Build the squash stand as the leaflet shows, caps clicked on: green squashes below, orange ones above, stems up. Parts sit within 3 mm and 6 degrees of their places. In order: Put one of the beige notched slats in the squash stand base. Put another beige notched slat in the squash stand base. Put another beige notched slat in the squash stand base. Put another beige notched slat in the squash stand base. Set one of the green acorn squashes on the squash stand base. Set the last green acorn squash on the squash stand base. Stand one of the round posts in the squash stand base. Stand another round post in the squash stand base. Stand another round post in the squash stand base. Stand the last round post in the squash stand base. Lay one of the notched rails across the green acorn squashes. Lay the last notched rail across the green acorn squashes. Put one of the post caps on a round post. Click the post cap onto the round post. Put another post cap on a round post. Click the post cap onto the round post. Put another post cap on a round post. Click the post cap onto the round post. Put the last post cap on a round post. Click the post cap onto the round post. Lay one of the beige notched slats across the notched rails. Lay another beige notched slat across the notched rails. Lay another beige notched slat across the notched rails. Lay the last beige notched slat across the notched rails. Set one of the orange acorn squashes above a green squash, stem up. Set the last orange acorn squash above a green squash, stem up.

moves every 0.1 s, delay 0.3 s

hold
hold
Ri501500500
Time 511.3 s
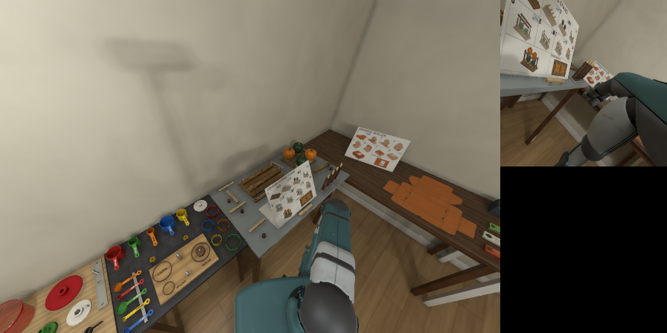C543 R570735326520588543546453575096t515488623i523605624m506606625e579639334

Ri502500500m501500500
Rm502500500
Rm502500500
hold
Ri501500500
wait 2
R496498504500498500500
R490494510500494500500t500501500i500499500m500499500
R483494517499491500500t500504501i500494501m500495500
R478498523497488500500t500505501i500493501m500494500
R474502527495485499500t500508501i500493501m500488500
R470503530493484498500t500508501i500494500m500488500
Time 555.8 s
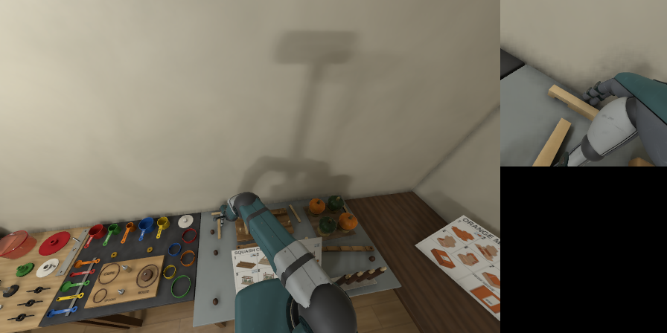C543 R452755397471596495485501599096t515488623i523606624m506608625e497628335

Rm500494500
R500500500m500499500
Rt500506501i500497500m500498500
Rt500510502i500495501m500497501
Rt500503500i501498499m500495500
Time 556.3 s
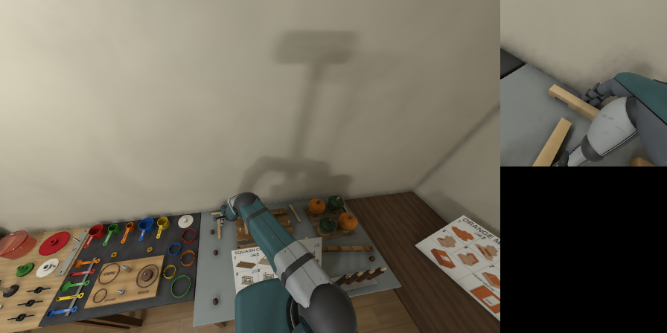C543 R452755397471596494485501599096t515491624i523602625m506604625e497628335

Rt500501500i500501500m500498500
Rt500504500i500499500m500497500
Rt500498500i500500499
Rt500500499i500497499m500495500
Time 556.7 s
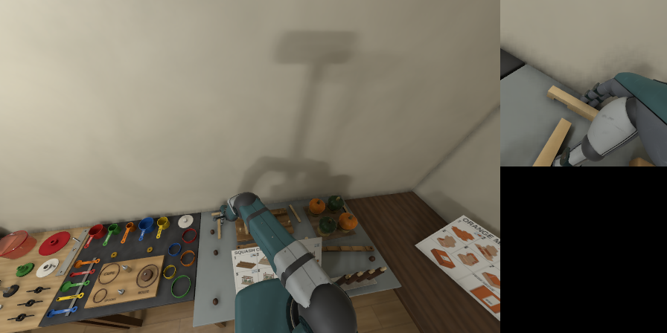C543 R452755397471595494485501599086t515499625i523597626m506601625e497628335

Rt500498500i500502500m500499500
Rt500505500i500500501m500498500
Rt500510501i500496501m500495500
Rt500512500i500494500
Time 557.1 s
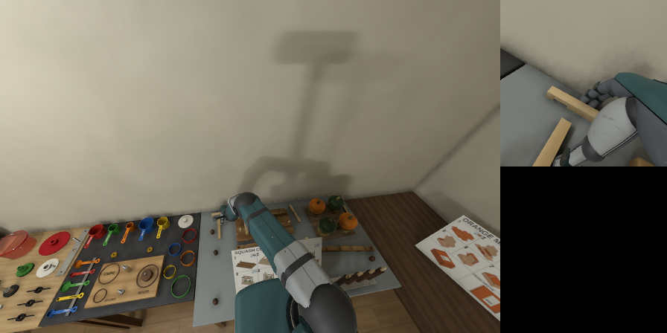C543 R452755397471596495485501599085t515498625i524597625m506598625e497628335

Rt500508500i500496500
Rt500502500i500498500m500498500
Rt500492499i500500499m500499500
Rt500495499i500498499m500497500
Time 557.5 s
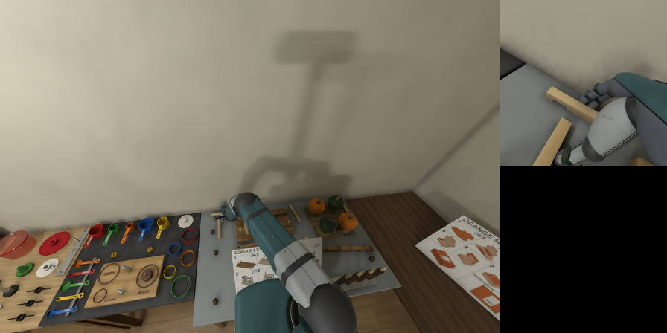C543 R452755397471596494485501599073t515506625i524594626m506594625e497628335

Ri500498499
Rt500504500i500500501
Rt500499500i500499500
Rt500501500
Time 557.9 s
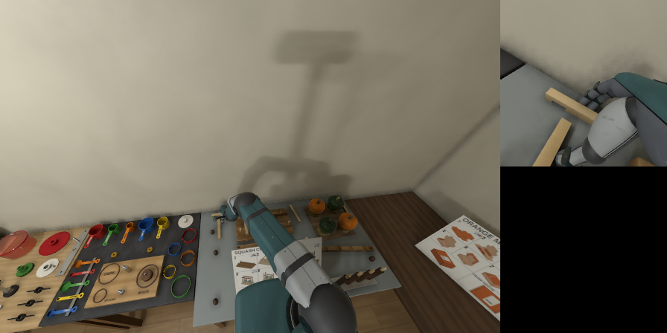C543 R452755397471596494485501599072t515504624i523591625m506591625e497628335

Rt500503500i500497500m500498500
Rt500509500i500496500m500496500
Rt500511500i500494501m500494500
Rt500506500i500496500
R500500501t500508500i500494500m500494500
Rt500497500i500497499m500496500
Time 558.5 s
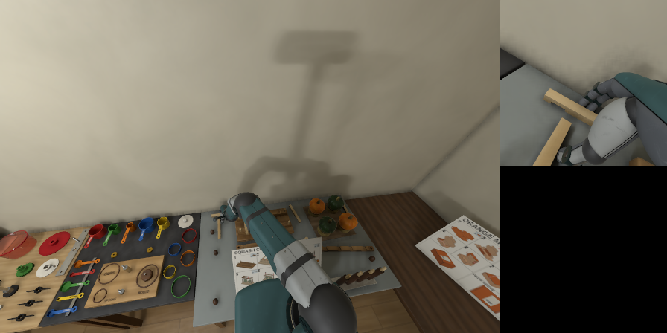C543 R452755397471596494485501599065t515509625i523588626m506589625e497628335

R500500501t500499500i501500500m500499500
R500500501i500497500m500496500
R500500502t500504500i500498500m500498500
Rt500508499i500496500m500497500
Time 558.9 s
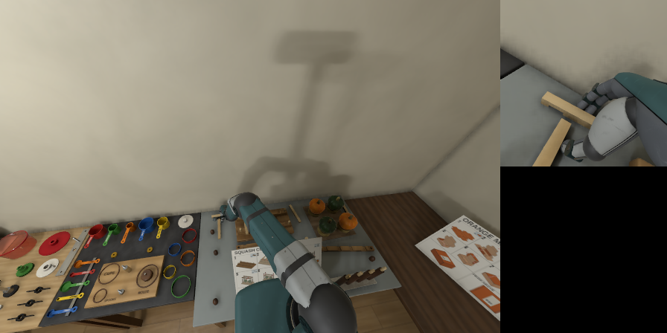C543 R452755397471596494485501599050t515517625i523582625m506582625e497629335

R500500502t500511498i500496499m500496499
Rt500507499i500496500
R499500502t500507499i500495499m500495499
Rt500503500i500497500m500497500
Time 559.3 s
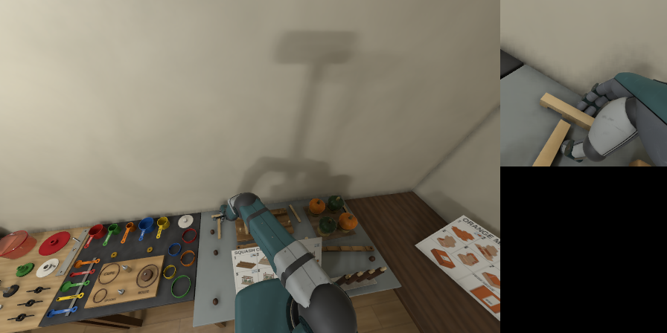C543 R452755398471596494485501599047t515518624i524579625m506580625e497629335

R500499502t500498501i500496500m500497501
Rm500497501
R500500501t500500501i500496501m500496501
Ri500496500m500495500
